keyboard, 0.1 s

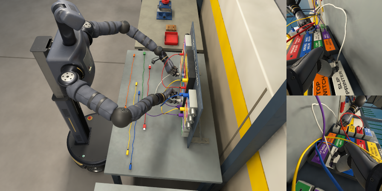R 216 1118 853, 84 53 -8, 9 0 100, 5, tips 16 32 124, 16 59 125, 6 45 62, -11 43 56, -22 41 51. L 254 1183 1154, 81 58 -8, 9 2 100, 4, tips 15 -33 124, 16 -61 125, 7 -45 62, -11 -43 56, -22 -41 50. Base. Camera 1260, 0 78 62, 100 0 0

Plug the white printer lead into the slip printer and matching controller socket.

R> d1 f1 w3 x5 L> x4
